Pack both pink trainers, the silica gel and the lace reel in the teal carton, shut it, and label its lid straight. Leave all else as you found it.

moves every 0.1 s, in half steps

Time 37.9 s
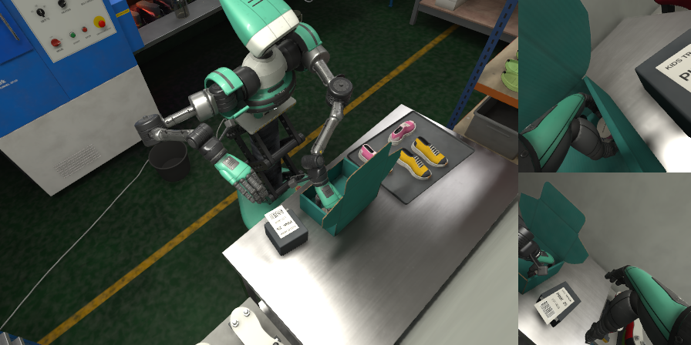C552 R469713396521597484577474441096t515488623i521606624m504606625r487607622l472604602e379709463 L533780412500600500444500583055t514488625i524419626m506418626r490459564l478460558e552722511

L503460503500486497500r500501501
L504436504499476493500
L503418506498470491500r500500501l501501500
L507412510499466490500e481452491
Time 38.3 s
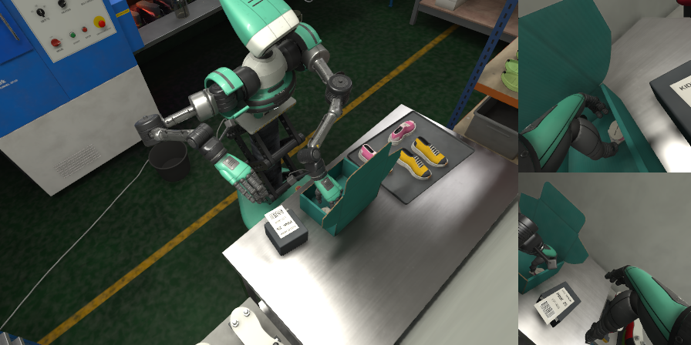C552 R469713396521597484577474441096t515488623i521606624m504606625r487607622l472604602e379709463 L534768413504600499432504573055t514488625i524419626m506418626r490460566l478461559e550717510

L516420518499464490500e485452492
L525434528499464490500
L535448539500464492500
L548462551500464492500
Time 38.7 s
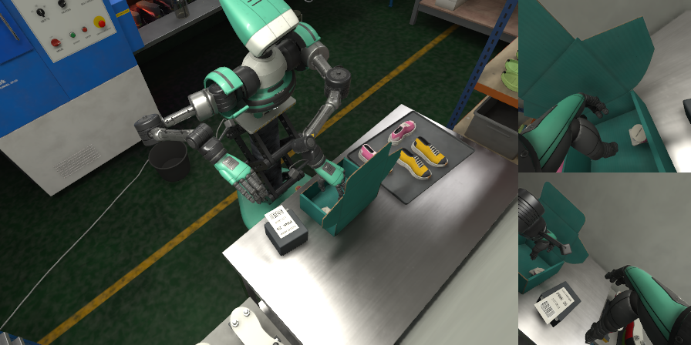C552 R469713396521597484577474441096t515488623i521606624m504606625r487607622l472604602e379708463 L539753419511599500415510552055t514488625i524419626m506418626r490460566l479461559e550709509

L559480562499464490500
L566490573499464490500
L570498577500464492500e556496533
L571500579500462492500e553484535
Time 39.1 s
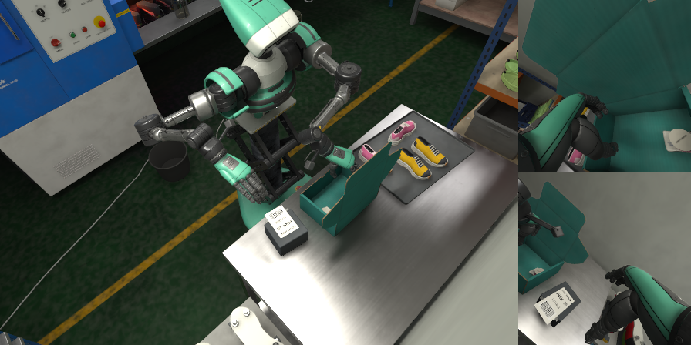C552 R469713396521597484577474441096t515488623i521606624m504606625r487607622l472604602e379708463 L553750433517598502405516527055t514488625i524419626m506418626r490460566l479461559e561708515

L571502579501462489500e546470533
L571502579502464490500e542458535
L572502580500464492500e539446540
L574500579500464492500e532442541
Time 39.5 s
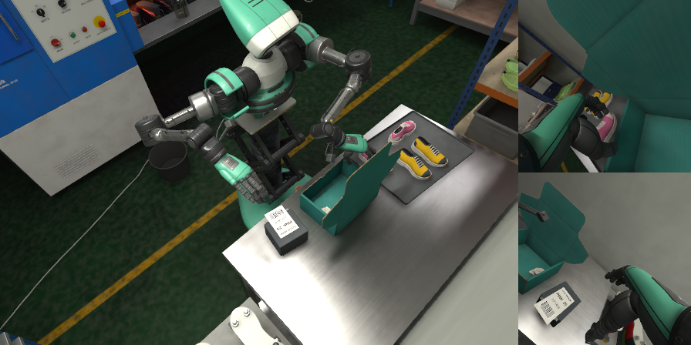C552 R469713396521597484577474441096t515488623i521606624m504606625r487607622l472604602e379709462 L568750450524597506403524501055t514488625i524419626m506418626r490460566l479461559e570699523

L574502579500462492500e525446537
L567508574500462492500e515454532
L559518565500462492500e510474520
L548530551500462492500e507500507
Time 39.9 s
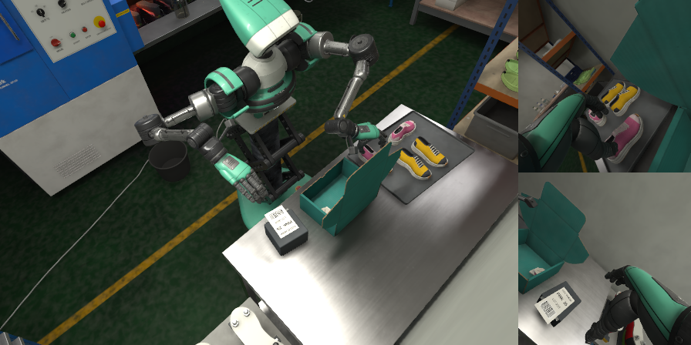C552 R469713397521597484577474441096t515488623i521606624m504606625r487607622l472604602e379709463 L582751466527595512408530474055t514488625i524419626m506418626r490460566l479461559e574690530

L538542539500464492500e505522493
L524552527500466492500e498536486
L513556515499466490500e486536475
L507546507499474493500e483528475
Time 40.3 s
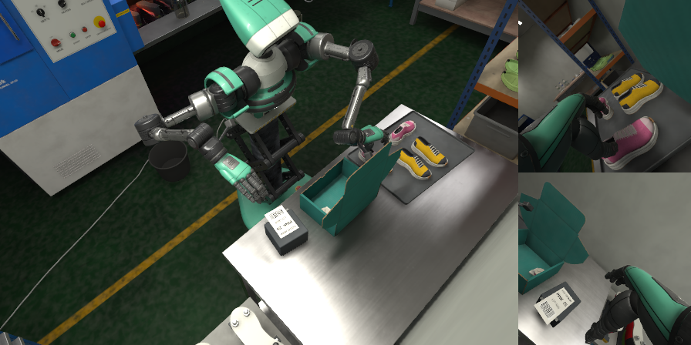C552 R469712397521597484577474441096t515488623i521606624m504606625r487607622l472604602e379708463 L588761473530594519420535451055t514488625i524419626m506418626r490460566l479461559e574696527

L500524503
hold
hold
hold
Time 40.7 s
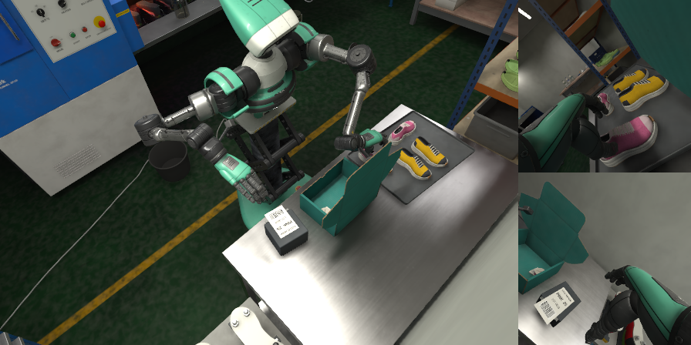C552 R469713396521597484577474441096t515488623i521606624m504606625r487607622l472604602e379708463 L588765473530593520423536447055t514488625i524419626m506418626r490460566l479461559e573698525

hold
L503514503500494500500
L503530506500486500500
L504542507500486500500
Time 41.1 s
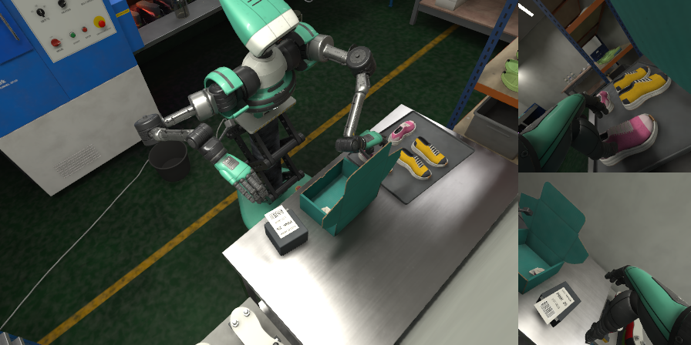C552 R469713396521597484577474441096t515488623i521606624m504606625r487607622l472604602e379708463 L589768474529593522426536443055t514488625i524419626m506418626r490460566l479461559e572700524

L503546506500488500500
L501542504e492520491
L499532501
L500516500
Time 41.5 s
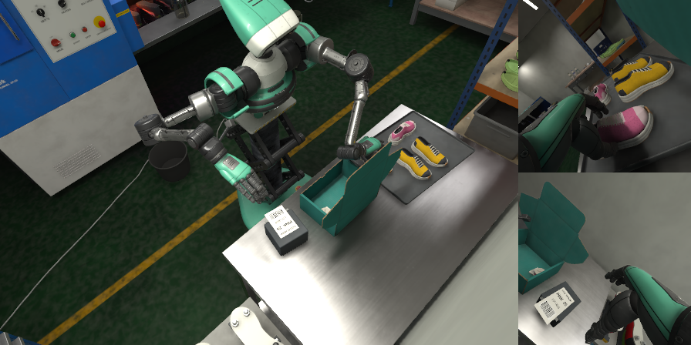C552 R469713396521597484577474441096t515488623i521606624m504606625r487607622l472604602e379708463 L589777475527593523429536439055t514488625i524419626m506418626r490460566l479461559e571705522

hold
hold
hold
Lt501496500i500505500m500506500
hold
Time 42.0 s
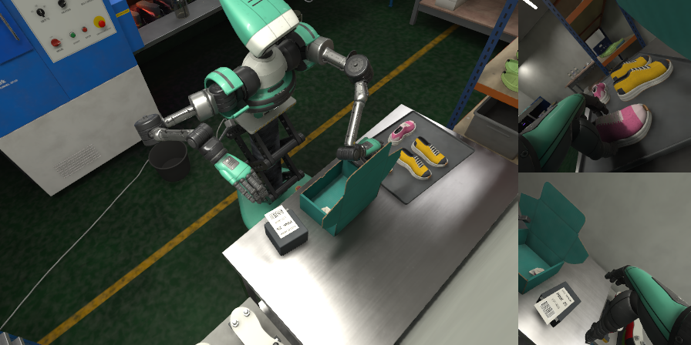C552 R469713396521597484577474441096t515488623i521606624m504606625r487607622l472604602e379708463 L589777475527593523429536439055t514488625i524419626m506418626r490460566l479461559e571706522

Li500505500m500506500
Lt500496500i500506500m501506500
Lt500495500i500506500m501506500
Li500506500m500506500
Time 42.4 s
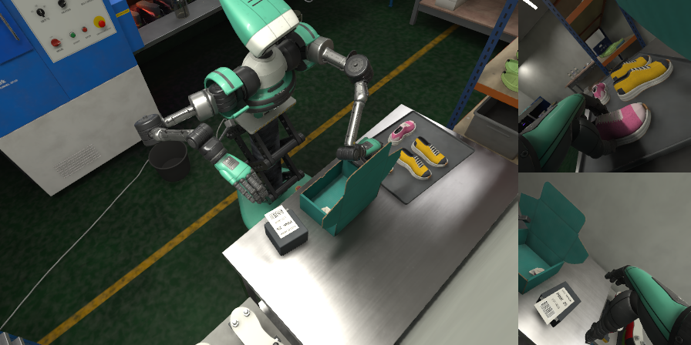C552 R469713396521597484577474441096t515488623i521606624m504606625r487607622l472604602e379708463 L589777475527593523429536439042t515484625i524427626m507427626r490460566l479461559e571706522

Lt500498499i500502499m500502499
Lt501490498i499504499m500504498r500500499l500499499
Lt501482496i499507498m500507497r500500497l500500498
Lt501478495i499510498m499509497l501500497
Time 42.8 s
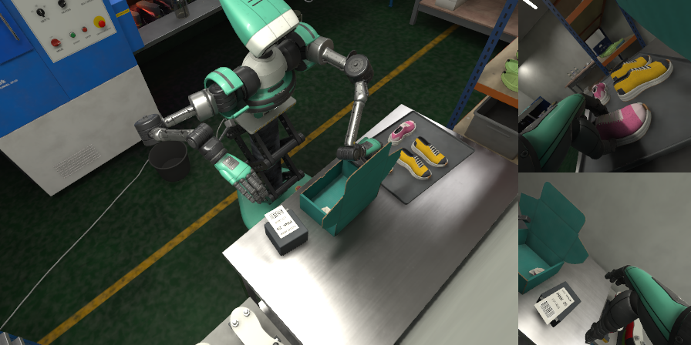C552 R469713396521597484577474441096t515488623i521606624m504606625r487607622l472604602e379708463 L589777474527593523429536439037t515481624i524429625m507429625r490460565l479461558e571706522

L500496500t501481496m499509497r500500497l501500497
L501490501t501482496i499511498m499510497r500500497
L501480501l500500498
L500468500t502481496m500509498r500500497l500500498
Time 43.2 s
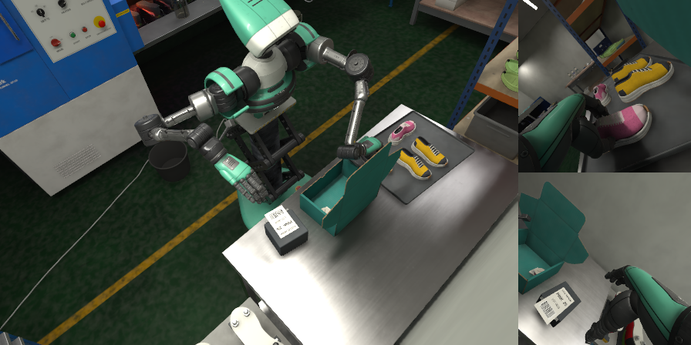C552 R469713396521597484577474441096t515488623i521606624m504606625r487607622l472604602e379708463 L589775475527593523429536439030t515478624i523432625m506432624r491460561l479461555e571705523

L500470500t502480495i499509498l500500498
Lr499500497l500499498
L500496500
hold
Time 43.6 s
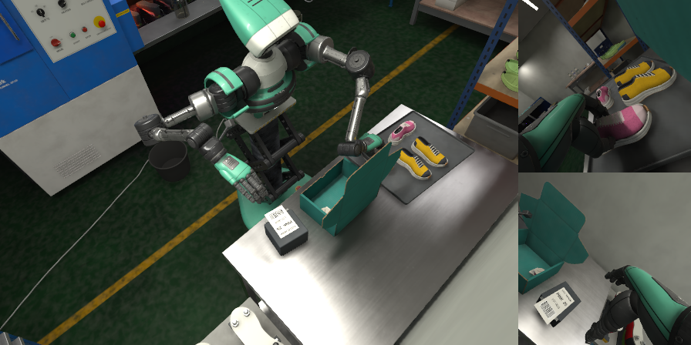C552 R469713396521597484577474441096t515488623i521606624m504606625r487607622l472604602e379708463 L589771475527593523429536439030t515477624i523432625m506433625r490460558l479460553e572703524

Lr500499498l500499499
L499486501500506500500
L499462501500518500500
L499442501500530500500t502481495r500498499l500499499e517448528
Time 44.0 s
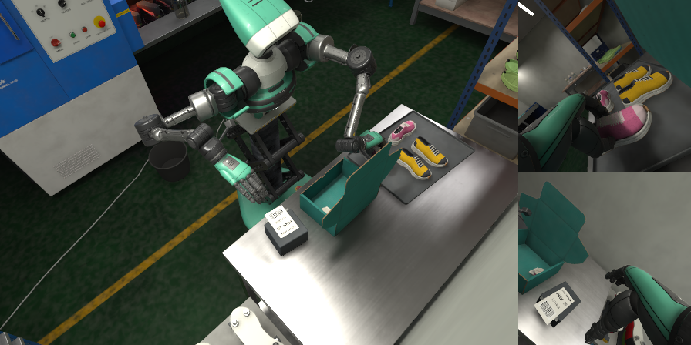C552 R469713396521597484577474441096t515488623i521606624m504606625r487607622l472604602e379708463 L589766474529593521424536446030t515477624i523432625m506433625r490459557l478459552e573700525

Re500502500 L500432503500534500500e517438533
L499432501500536500500e512438535
L496434496500538500500e505434536
L487448482500538500500e495446521
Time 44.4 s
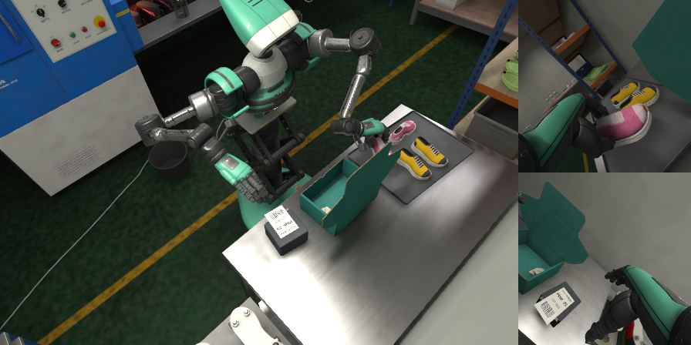C552 R469713397521597484577474441096t515488623i521606624m504606625r487607622l472604602e379709463 L588752473534593512412536469030t515477624i523432625m506433625r490457556l478458551e575686533

L472472460500536500500
L460490441500536500500
L457498434500538500500
L457500434500538500500
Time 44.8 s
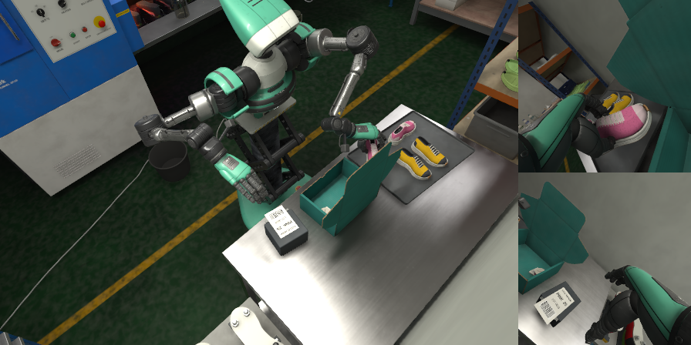C552 R469713396521597484577474441096t515488623i521606624m504606625r487607622l472604602e379709463 L580750461536593503407536495030t515477624i523432625m506433625r490457556l478458551e572683530

L458498436500538500500e478498479
L458498436499538501500e478494482
L458498436499538501500
L459498434499538501500
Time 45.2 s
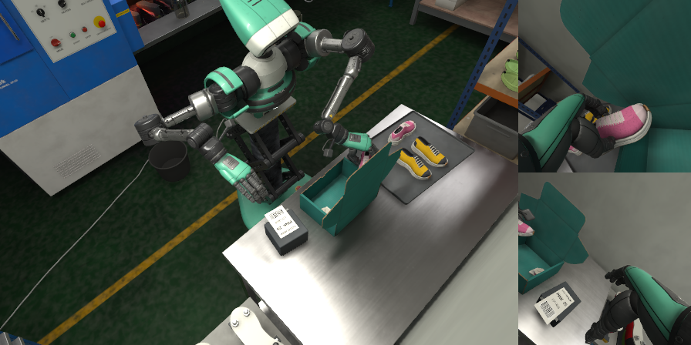C552 R469713397521597484577474441096t515488623i521606624m504606625r487607622l472604602e379708463 L571750446535593493409536521030t515477624i523432625m506433625r490457556l478458551e567682526

L459500434499538501500
L458500433497538500500
L457500434497538500500
L461508439499538501500
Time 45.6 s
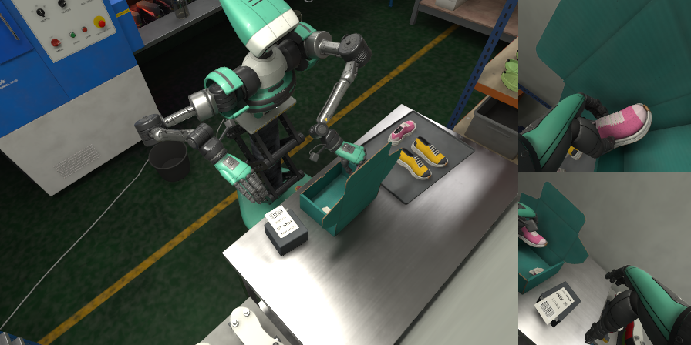C552 R469713396521597484577474441096t515488623i521606624m504606625r487607622l472604602e379708463 L562750431532593483419536546030t515477624i523432625m506433625r490457556l478458551e564685522

L466522447499536501500
L478550463499536501500e513536496
L491580484499534501500e538570509
L500596500499530501500e545582514
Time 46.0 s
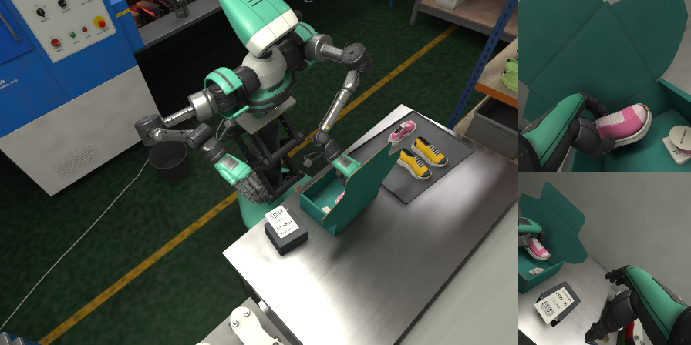C552 R469713396521597484577474441096t515488623i521606624m504606625r487607622l472604602e379709463 L558763424526594476433535565030t515477624i523432625m506433625r490457556l478458551e567694521

L504588504499524501500e537576517
L504572504499516501500e524564511
L501550501499508501500
L499532501
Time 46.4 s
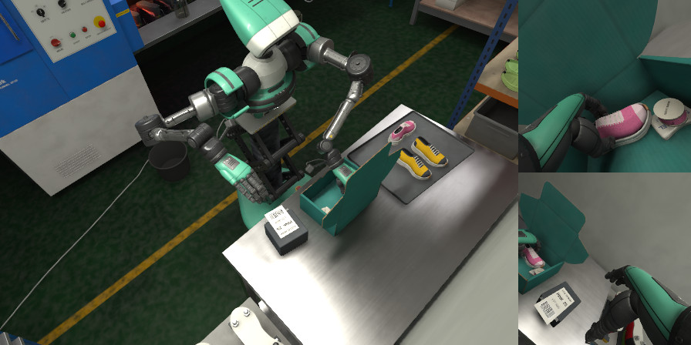C552 R469713396521597484577474441096t515488623i521606624m504606625r487607622l472604602e379709462 L558776424523593473440536572030t515477624i523432625m506432625r490457556l478458551e572707523

L499512501
hold
hold
L501506501500500500500t502486497i499508498m500507498
Lt501495499i500503499m500502499
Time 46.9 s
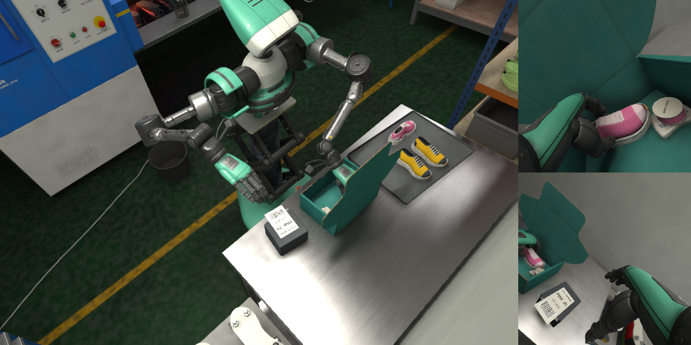C552 R469713397521597484577474441096t515488623i521606624m504606625r487607622l472604602e379709462 L558777424523593472440536572030t515476624i523432625m506432625r490457556l478458551e572707523

Lt500501500i500499500m500499500
L501504501t500502500i500499500m500499500
Lt500503500i500499500m500499500
Lt500504501i500498500m500498500
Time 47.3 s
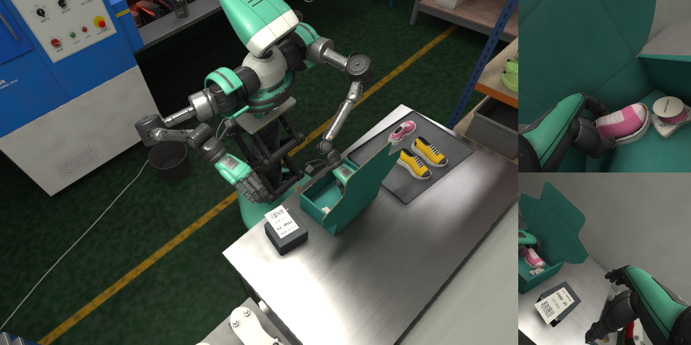C552 R469713397521597484577474441096t515488623i521606624m504606625r487607622l472604602e379709462 L558777425523593473440536572034t515478623i524429625m507430626r490457556l478458551e572707523

Lt500506501i500494500m500493500r500501501l500501501
Lt500512500i500488499m500488499r500503503
Lt500514500i500491500m500491500r500502506l501502505
Lt500507500i500495500r500501504l501501503
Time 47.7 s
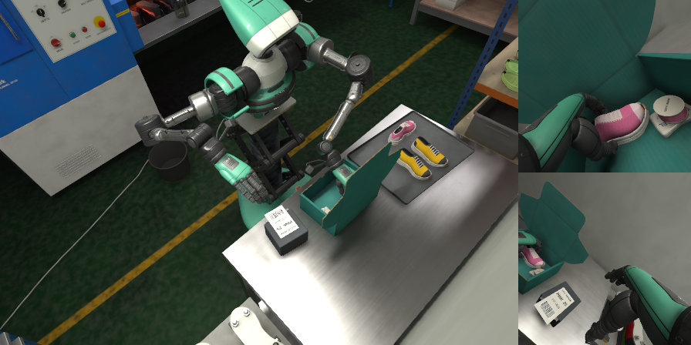C552 R469713396521597484577474441096t515488623i521606624m504606625r487607622l472604602e379709462 L558777425523593473440536572054t515488624i524419625m507420625r490460559l478460553e572708523

Lt500500501r500500503l501501503
Lt500497500i500501500r500500502l500501504
Lt500497500
L500498500r500500502l500500503
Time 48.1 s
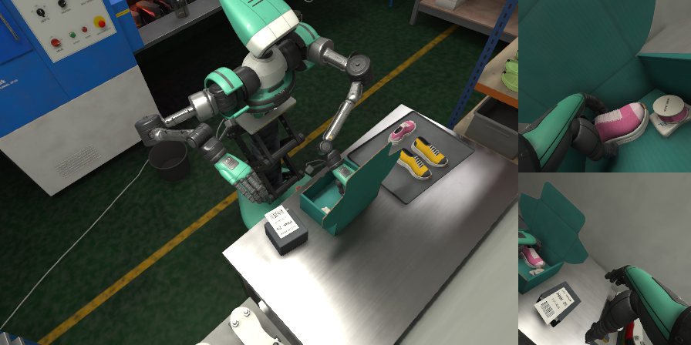C552 R469713396521597484577474441096t515488623i521606624m504606625r487607622l472604602e379709462 L558777425523593473440536572054t515488624i524419625m507419625r490460563l478461558e572708523

L500492500m499499500r500500502
L496470501r500500502l501500501
L491444502m499498500r500500502
L488418505m500499500e505450512
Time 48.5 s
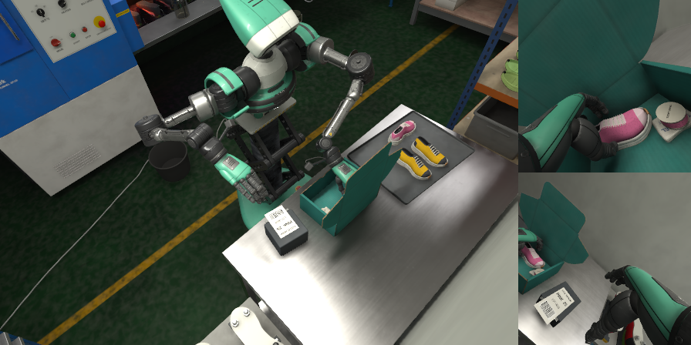C552 R469713396521597484577474441096t515488623i521606624m504606625r487607622l472604602e379709462 L557771425523593472440536571054t515488624i524419625m506418625r490460565l479461559e573705524

L487402509m501500500e505442514
L503406527504500502500e520444534
L526422547507500505500e536454551
L551452565508498506500e546468569
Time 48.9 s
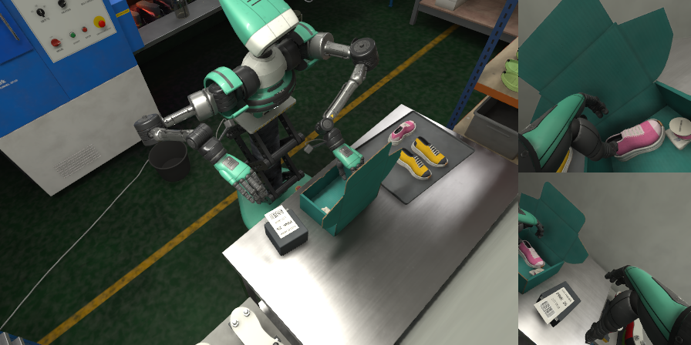C552 R469713396521597485577474441096t515488623i521606624m504606625r487607622l472604602e379708463 L558752431522594474440534572054t515488624i524419625m507418625r490460566l479461559e577693531

L567484577510498508500e551482580
L574498582511500509500e551492589
L575500583511500509500e545494594
L574496582511498509500
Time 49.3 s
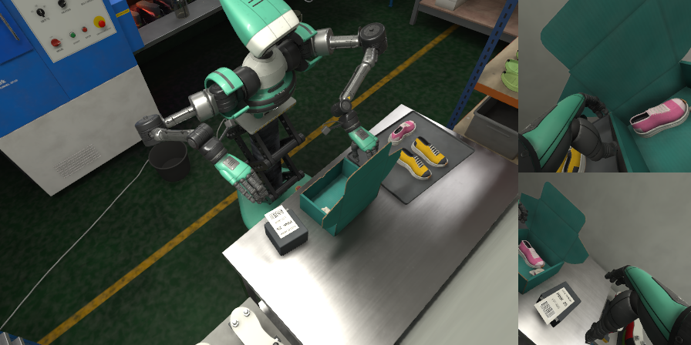C552 R469713396521597484577474441096t515488623i521606624m504606625r487607622l472604602e379709462 L573750448516597481437525574054t515488624i524419625m507418625r490460566l479461559e587690550

L572498583511498509500
L572500583511498509500e524504595
L574500582511498509500e516504596
L574498582511500509500e508506590
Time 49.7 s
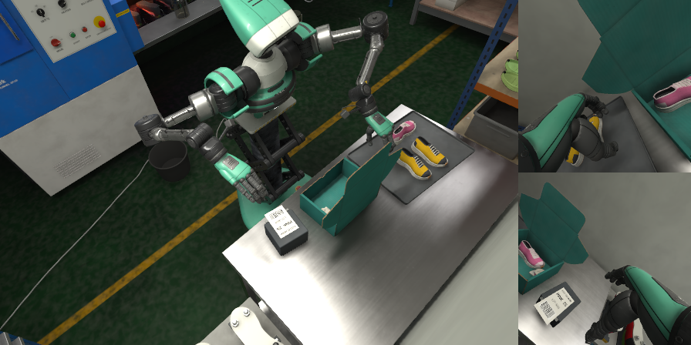C552 R469712397521597484577474441096t515488623i521606624m504606625r487607622l472604602e379708463 L588749466510599488435515574054t515488624i524419625m507418625r490460566l479461559e593691571

L574502582511500509500
L575496580511498509500
L574500582512498508500
L574498582510498508500
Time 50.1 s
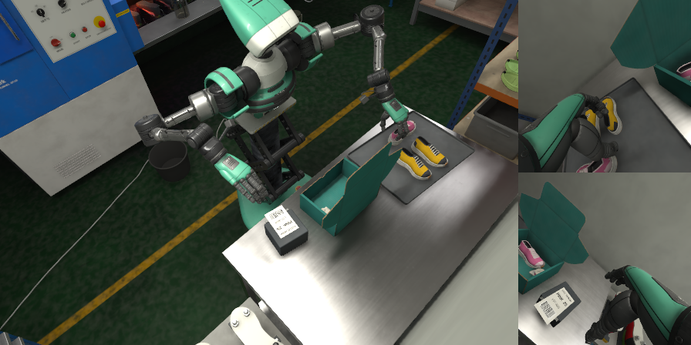C552 R469713396521597484577474441096t515488623i521606624m504606625r487607622l472604602e379709463 L604750484503600496434505575054t515488624i524419625m507418625r490460566l479461559e593695589

L574498582510498508500
L574498582511498509500e486516556
L571506579514500509500e486510545
L560534567515500511500e493512525
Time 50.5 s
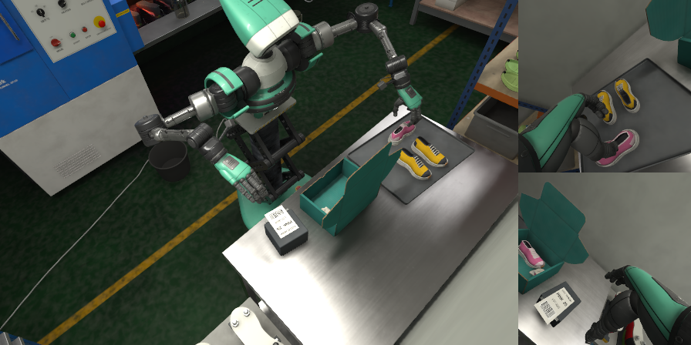C552 R469713397521597484577474441096t515488623i521606624m504606625r487607622l472604602e379709462 L619750502496600504433494574054t515488624i524419625m507418625r490460566l479461559e590699602

L547560549518498514500
L527568527516498512500
L510558508511498509500
L501532499
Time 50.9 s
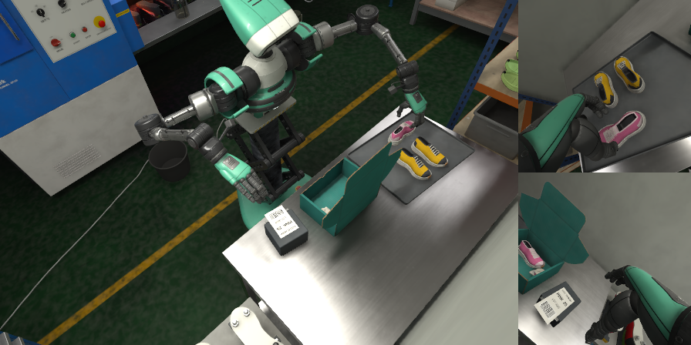C552 R469713397521597484577474441096t515488623i521606624m504606625r487607622l472604602e379708463 L625762510487598514434481572054t515488624i524419625m507418625r490460566l479461559e591701601

L500510500503500500500
hold
L499498501500500500500
L499502499
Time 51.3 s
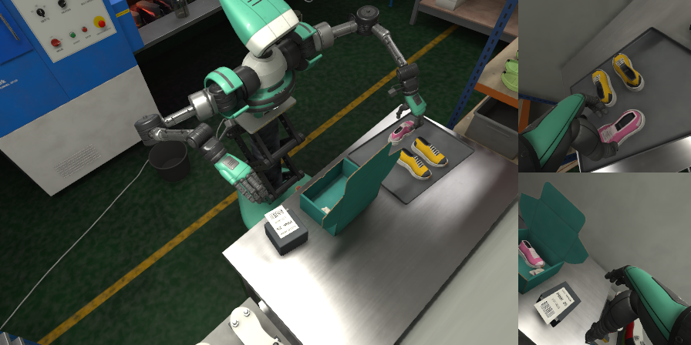C552 R469713397521597484577474441096t515488623i521606624m504606625r487607622l472604602e379708463 L625764510486598516434479572054t515488624i524419625m507418625r490460566l479461559e591701600

L499514501500496500500
L497528506500494500500
L495540507500492500500
L497546506500494500500
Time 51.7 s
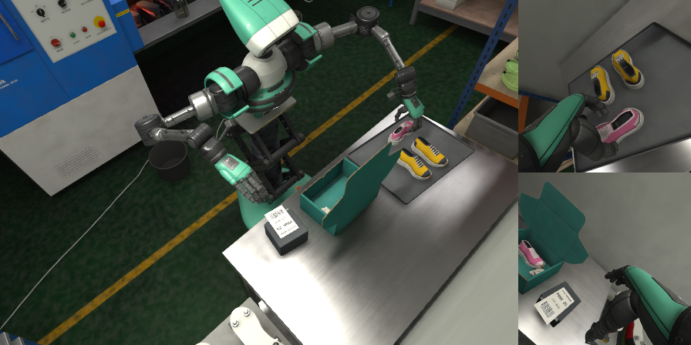C552 R469713396521597484577474441096t515488623i521606624m504606625r487607622l472604602e379708463 L624770510485598515431479569054t515488624i524419625m507418625r490460566l479461559e591703600

L500542503
L499534501
L500518500
hold
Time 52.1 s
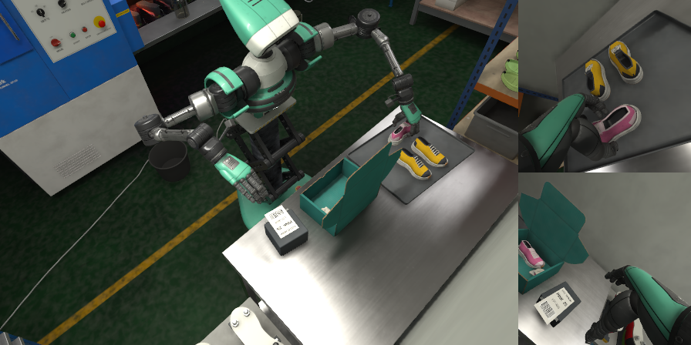C552 R469713396521597484577474441096t515488623i521606624m504606625r487607622l472604602e379708463 L624777511485598515430479569054t515488624i524419625m507418625r490460566l479461559e592705600

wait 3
Lt500497500i500503500m500503500
Lt500495500i500505500m500505500
Lt500495500i500505500m500505500
Lt500496500i500505500m500505500
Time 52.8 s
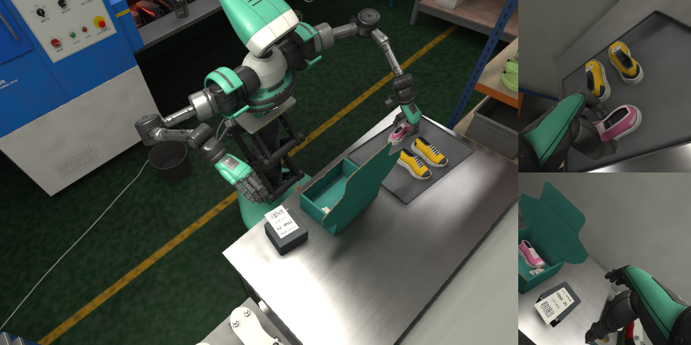C552 R469713396521597484577474441096t515488623i521606624m504606625r487607622l472604602e379708463 L624777511485598515430479569046t515484624i524423625m507422625r490460566l479461559e592705600

Lt500496500i500505500m500505500
Lt500496500i500505500m500505500
Lt500496500i500505500m500505500
Lt500496500i500505500m500505500
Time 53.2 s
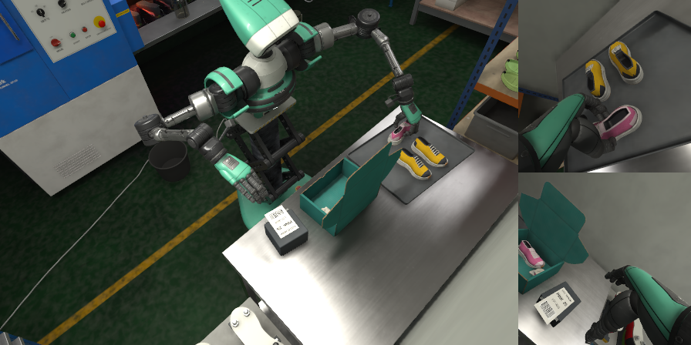C552 R469713396521597484577474441096t515488623i521606624m504606625r487607622l472604602e379708463 L624777511485598515430479569036t515480624i524429625m507428625r490460566l479461559e592705600

Lt500496500i500505500m500505500
Lt500497499i500502499m500502499
Lt500489498i499504499m499504498r500500498l500499498
Lt501481496i499506499m499508497r500500497l500500497
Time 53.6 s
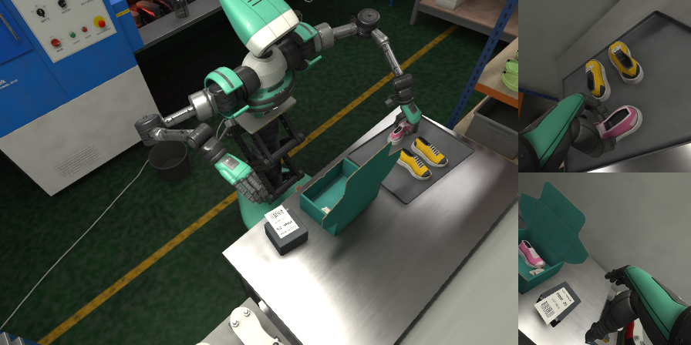C552 R469713396521597484577474441096t515488623i521606624m504606625r487607622l472604602e379708463 L624777511485598515430479569033t515478624i524432625m507430625r490460565l479461559e592705600

Lt501480495i499508498m499510497
L500492500t501480495i499510498m500511497r500500497l501500497e500492500
L500484500m500512496r500500497e500492500
L500472500l501499498e498492504
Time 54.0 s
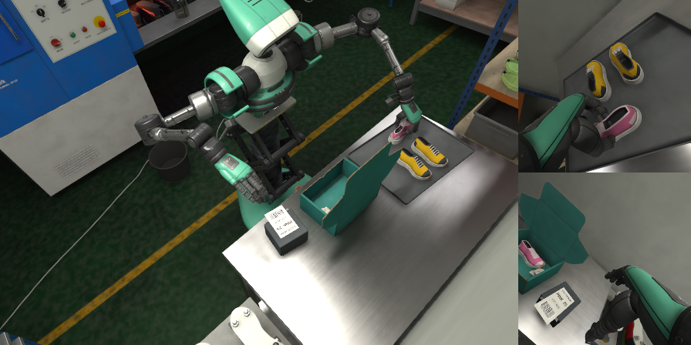C552 R469713396521597484577474441096t515488623i521606624m504606625r487607622l472604602e379708463 L624775510485598515430479569029t515476624i523432625m506431625r490460561l479461555e591703600

L499468501i499510497r500500497l500500498e500494506
L500474500
Lr500499497l500500498
L500498500
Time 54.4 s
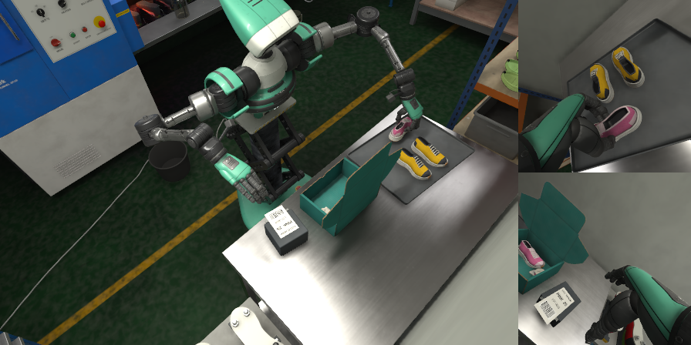C552 R469713397521597484577474441096t515488623i521606624m504606625r487607622l472604602e379709463 L624771511485598515430479569029t515476624i523433625m506431625r491460558l479461553e591703601

hold
L500496500r499499499l500499499
L500474500
L500444500
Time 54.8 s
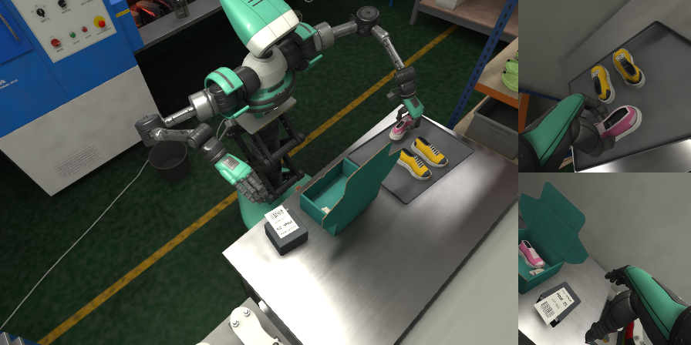C552 R469713396521597484577474441096t515488623i521606624m504606625r487607622l472604602e379709463 L624767511485598515430479569029t515476624i523433625m506431625r490459557l479459552e591702601

L499418499500502500500i499509498r500499499l500499499
L495406494
L472426472500502500500
L445456448e506468465
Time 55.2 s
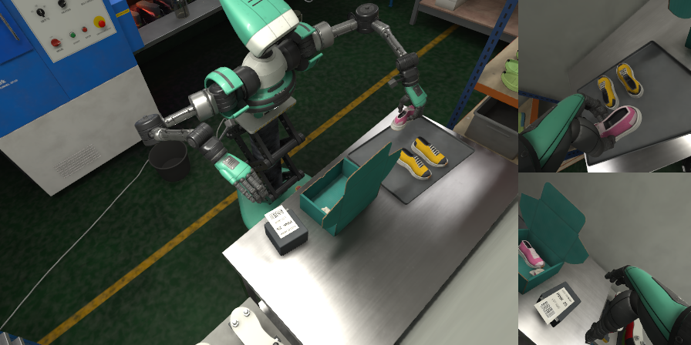C552 R469712397521597484577474441096t515488623i521606624m504606625r487607622l472604602e379709462 L620751507486598515431480570029t515476624i523433625m506431625r490458556l478459551e591699600

L428482433501502501500
L423494427
L420502427500502500500
L420500427e505476431
